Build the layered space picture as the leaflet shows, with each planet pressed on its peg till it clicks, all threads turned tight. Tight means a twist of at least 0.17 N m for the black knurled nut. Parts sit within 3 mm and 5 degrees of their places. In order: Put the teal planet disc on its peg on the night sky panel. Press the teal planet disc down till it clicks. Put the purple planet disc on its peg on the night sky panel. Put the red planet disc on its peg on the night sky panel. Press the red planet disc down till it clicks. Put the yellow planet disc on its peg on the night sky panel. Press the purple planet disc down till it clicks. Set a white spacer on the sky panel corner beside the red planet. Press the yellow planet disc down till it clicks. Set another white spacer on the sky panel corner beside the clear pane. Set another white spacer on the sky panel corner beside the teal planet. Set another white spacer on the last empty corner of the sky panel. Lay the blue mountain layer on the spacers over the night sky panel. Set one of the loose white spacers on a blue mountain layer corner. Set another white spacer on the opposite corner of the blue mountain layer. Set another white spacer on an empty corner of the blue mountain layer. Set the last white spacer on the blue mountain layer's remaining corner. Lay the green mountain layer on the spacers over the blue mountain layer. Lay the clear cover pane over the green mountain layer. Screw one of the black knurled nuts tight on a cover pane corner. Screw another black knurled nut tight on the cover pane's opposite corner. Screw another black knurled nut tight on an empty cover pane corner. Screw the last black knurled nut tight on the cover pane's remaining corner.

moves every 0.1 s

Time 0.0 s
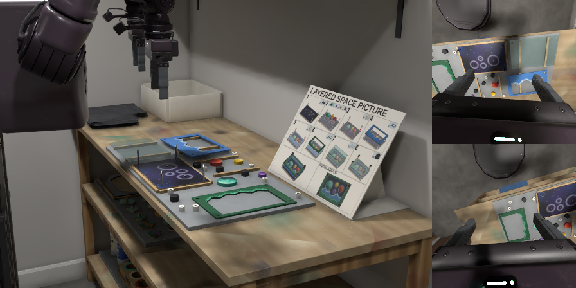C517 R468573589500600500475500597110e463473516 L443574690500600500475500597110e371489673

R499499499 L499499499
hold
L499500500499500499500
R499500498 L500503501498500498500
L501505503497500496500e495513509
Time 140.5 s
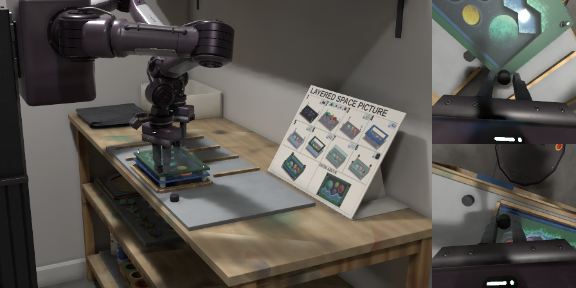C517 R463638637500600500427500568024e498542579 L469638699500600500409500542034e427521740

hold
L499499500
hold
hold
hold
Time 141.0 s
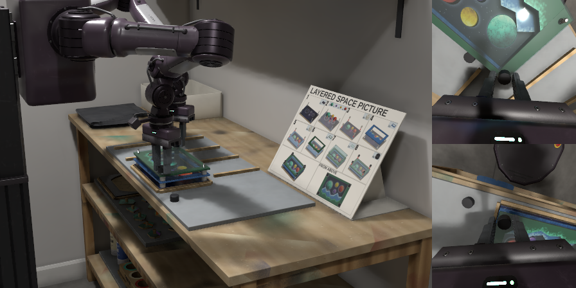C517 R463638637500600500428500570031e498542579 L470638700500600500410500544031e427521739

R499500500500475500500 L499500500500475500500
R499500500500450500500 L499499500500450500500
R499499500500442500500e502489505 L499499500500442500500
R499499500500442500500 L499500499500442500500
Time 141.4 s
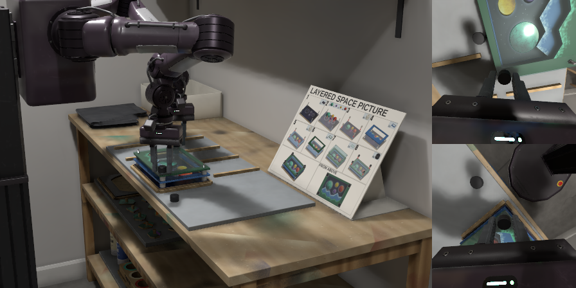C517 R463638637500600500400500506031e498540580 L470638700500600500403500474031e426526742

R499500500500442500500 L499500499500442499500
R499500499500442500500e500490507 L499499500500442499500
R500499499500441499500 L499499500500441500500
R499499500500441500500 L499500500500441500500e498513503
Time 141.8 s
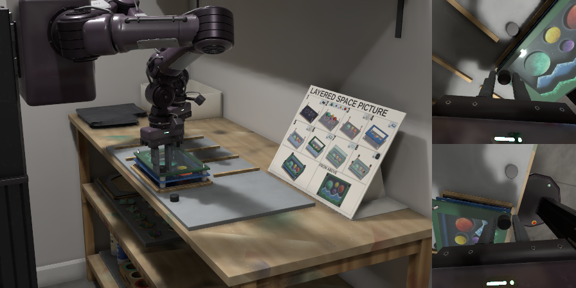C517 R463638637500600500433500426031e498535582 L470638700500600500460500408031e423533745

R499500500500442500500 L499500499500442500500
R499500500501442500500e499488506 L499500499500442500500
R499500499500441500500 L499500499500441500500
R499499499500441500500 L499499500501441500500
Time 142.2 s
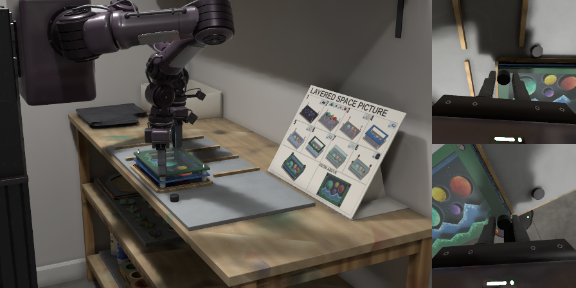C517 R463639637500600500516500401031e498530585 L470638700500600500546500411031e422538747

R499499500500442500500e498489507 L499499500501442500500e498510500
R500499500500442500500 L499499499500442500500
R499500499500441500500e500498500 L499499499500441500500e500503499
R499500499500441500500 L499500500500441500500e501500499
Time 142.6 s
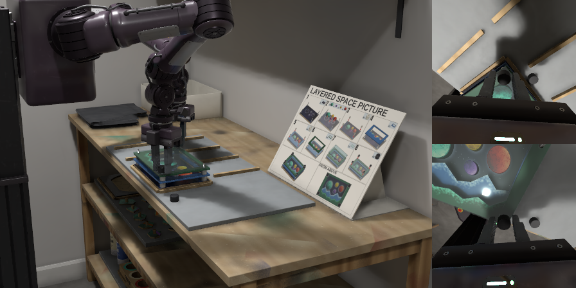C517 R463639637500600500581500442031e498527587 L469638700500600500595500470031e421542748

R499500499500442500500e500501500 L500500499500442500500e501499498
R499499500501442500500e500504496 L499500499500442500500e502499499
R499499499500442500500 L499499499500442500500
R500499500500441500500e500500499 L499499500500441500500e500500498
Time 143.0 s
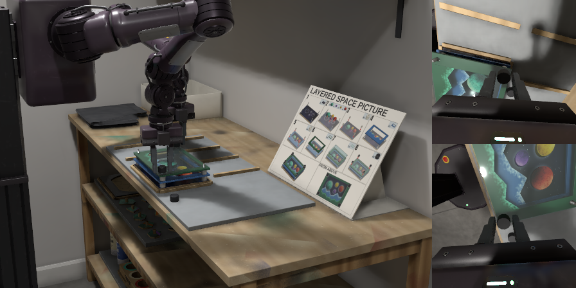C517 R464638637500600500593500538031e497526588 L470638699500600500576500565031e421543748

R499500500500441500500 L498500500500441500500e501499499
R499500499500445500469e500497502 L499499499500445500469e503500500
R499500500500460500500e501503497 L499500500500460500500
R499499499500483500500e501511494 L499499500500482500500
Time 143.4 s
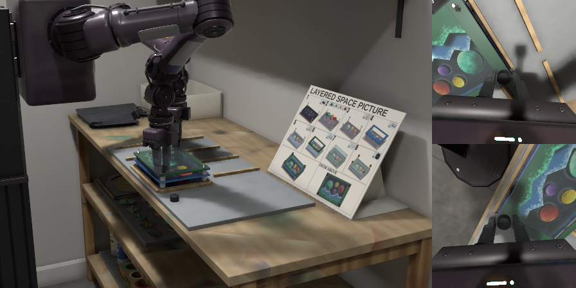C517 R463639637500600500548500588031e498526588 L469638700500600500517500598027e421542748

R499499499500516500500 L499499499500516500500
R499500499500544500500 L499499499500545500500e505490497
R499500499500557500500 L499499499500557500500
R499500499500559500500 L499499499500559500500
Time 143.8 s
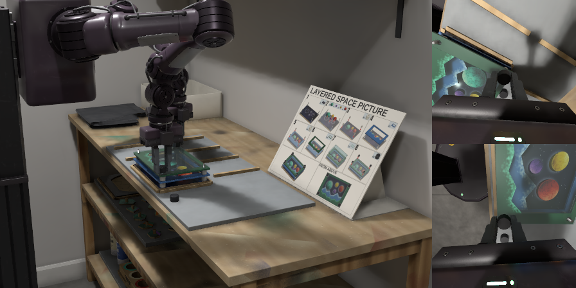C517 R463639637500600500591500541024e498532584 L469638700500600500574500567024e422539747

R499500500500559500500 L499499499500559500500e505486496
R499500500500559500500 L499499500500559500500
R499500500500559500500e500509495 L499499500500559500500e503495497
R500500500500559500500e501506497 L499499500500559500500e506488493
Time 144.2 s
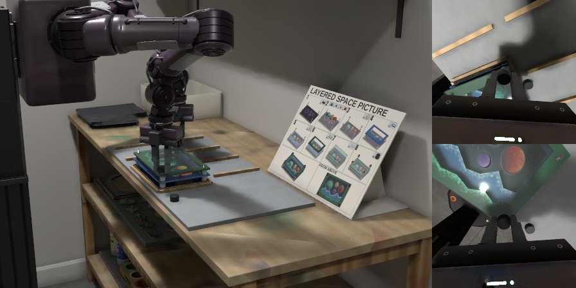C517 R463639637500600500588500453024e499536582 L469638700500600500599500484024e423535746

R500500499500558500500e500503498 L499499500500558500500
R500500499500558500500 L500499499500558500500
R499500499500558500500 L500499499500559500500
R499500499500559500500 L500499499500559500500e505484493
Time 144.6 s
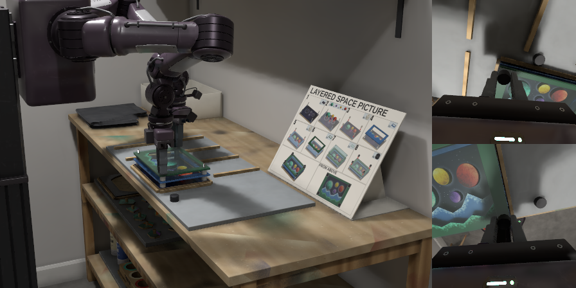C517 R463639637500600500519500402024e498540580 L469638700500600500549500413024e425528743

R499499499500559500500 L500499499500558500500
R499499499500559500500e500507497 L500499499500559500500e503493496
R499499499500559500500e500501499 L500499499500559500500
R499499499500559500500 L499499500500559500500e501500499
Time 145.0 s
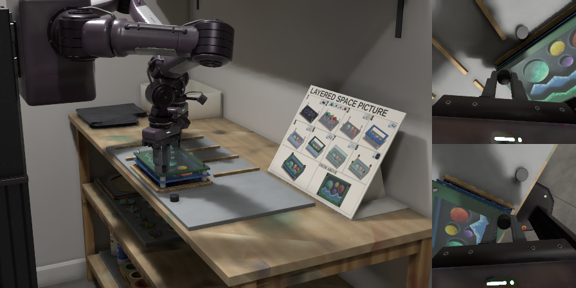C517 R463639637500600500435500424024e498542579 L469638700500600500462500408024e427523740

R499499499500558500500e500495503 L499499500500559500500e500504501
R499499500500558500500e501494504 L499498500500558500500e499502502
R499499499500559500500 L499498500499558500500e500501500
R499499499500559500500e500501500 L499498500499559500500e501499499
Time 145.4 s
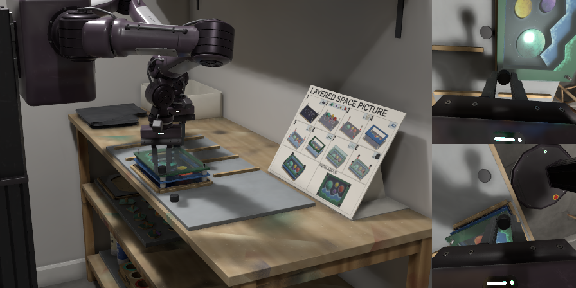C517 R464639637500600500400500504024e498542579 L469638700500600500404500472024e427524741

R499499499500559500500e500496502 L499498500500559500500e501500499
R499499499500556500510 L499498500500555500510
R499499499500539500508 L499499500500540500507
R499499499500521500500 L499498500500522500500
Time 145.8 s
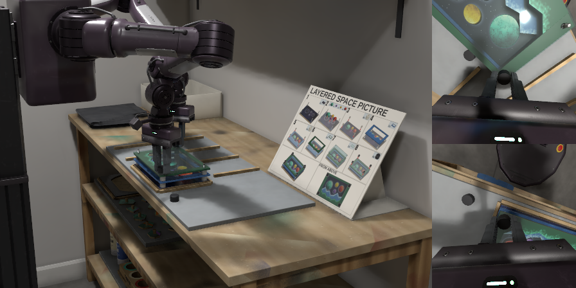C517 R464639637500600500425500567026e498543579 L469638700500600500408500540024e427522740

R499499499500509500500 L499498500500509500500
R499499500500503500500
hold
hold
hold
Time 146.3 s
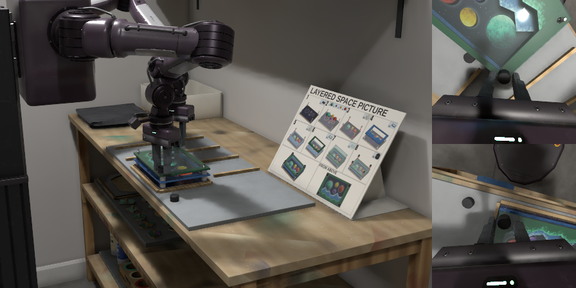C517 R464638637500600500429500571032e498543578 L469638700500600500410500544031e427521740

hold
R499500500500475500500e501493503 L499500499500475500500
R499500500500450500500 L499500499500450500500
R499499500500442500500 L499500500500442500500
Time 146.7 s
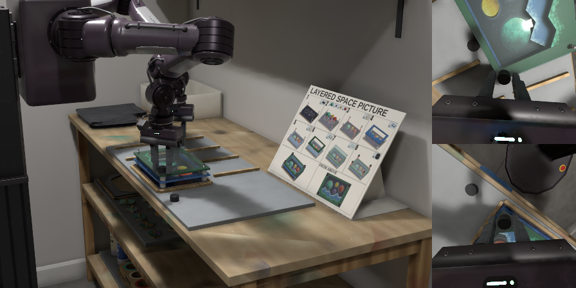C517 R464639637500600500404500529032e498541580 L470638700500600500400500497031e426524741

R498499500500441500500e501491504 L499499500500442500500
R499499500500441500500 L499499499500441500500
R499499499500441500500e500488507 L499499499501441500500
R499500499500442500500 L499500500501442500500
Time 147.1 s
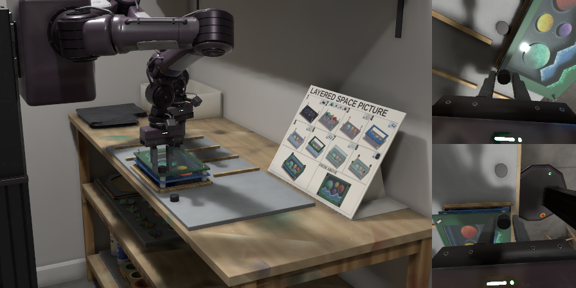C517 R463639637500600500418500443032e499537582 L469638700500600500440500420031e424531745

R499499499500441500500 L499500500500441500500
R499499500500441500500e500488505 L499499500500441500500
R499500500500442500500 L499499499501442500500
R500500500500442500500 L499500499501442500500
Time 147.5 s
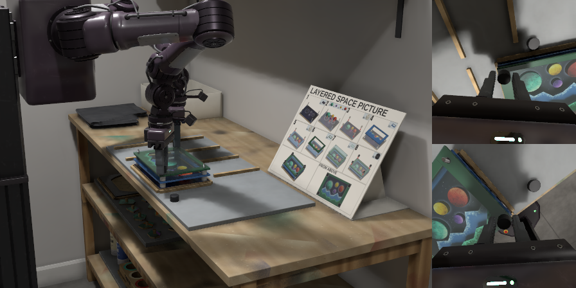C517 R463639637500600500493499400032e498532584 L469638700499600500525500403031e423537747

R499499499500441500500e499489505 L499500500500441499500
R499499499501441500500 L499499500500441499500e497511502
R499499500501441500500 L499499499500442500500
R499499500500441500500e499496503 L499499499500441500500e501500497
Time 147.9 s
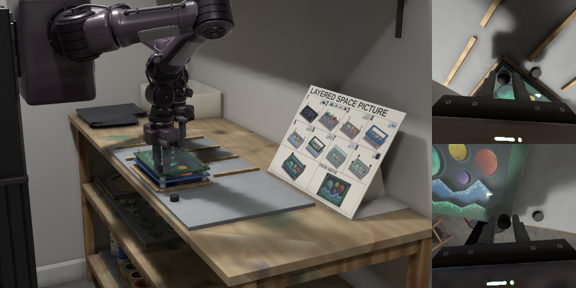C517 R463638637500600500574500433032e498527587 L469638700500600500591500459031e421543748

R499500499500442500500 L499500500500441500500
R499500499500442500500e499496503 L500499499500442500500e501498497
R499499500500441500500e501503498 L499500499500441500500e503497498
R499499500500441500500 L499499500500441500500
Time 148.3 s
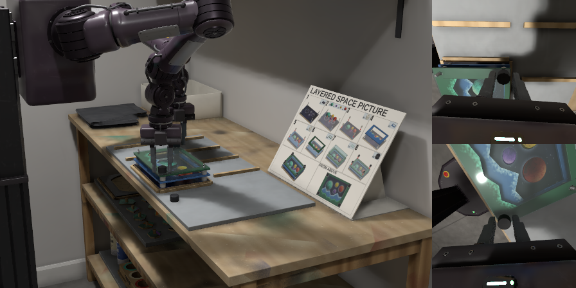C517 R463638637500600500600500505032e498527587 L470638700500600500593500536031e421541748

R500500499500441500500e500501499 L498499499500441500500e501500498
R499500500500441500500e501501498 L499499500500441500500
R499500500501445500469 L500499500500445500469e503496498
R499499500500461500500 L499500500500461500500
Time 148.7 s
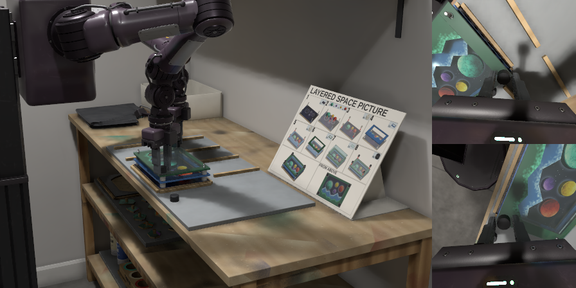C517 R463639637500600500554500584032e498526588 L470638700500600500525500597031e421541748

R499499499500482500500 L499499499500483500500
R499499499500516500500 L499499499500515500500
R499500499500545500500 L499499499500544500500e504488497
R499500499500557500500 L499499500500557500500
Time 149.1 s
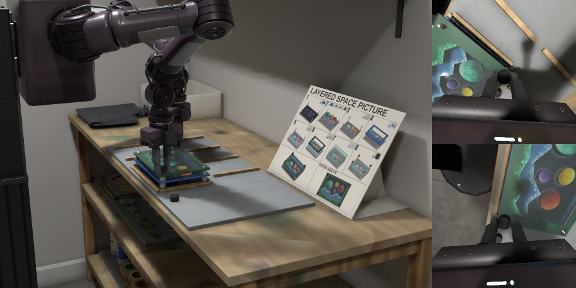C517 R463639637500600500580500560024e498527587 L470638700500600500557500582024e422539747

R500499499500558500500 L499499500500559500500
R499499499500559500500 L499499500500559500500e506488494
R499499499500559500500 L499499500500559500500
R499499499500559500500e500509496 L499499500500559500500
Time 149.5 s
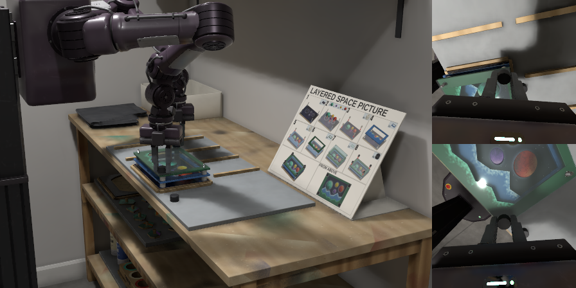C517 R463639637500600500597500474024e498533583 L469638700500600500600500506024e423534746

R499499499500558500500 L499499500500558500500e506486493
R499499499500558500500 L499499500500558500500
R499499499500559500500 L499499500500559500500
R499499499500559500500 L499499500500559500500e505486493
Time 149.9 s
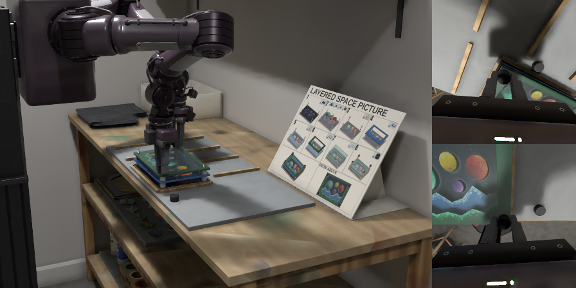C517 R463639637500600500540500409024e499537581 L469638700500600500567500426024e425528743

R499499500500559500500 L499499500500559500500
R499499500500559500500 L500499500500558499500e503492495
R499499500500559500500e500507496 L500499500500558499500e502497497
R499499500500558500500 L500499500500559500500e501502500
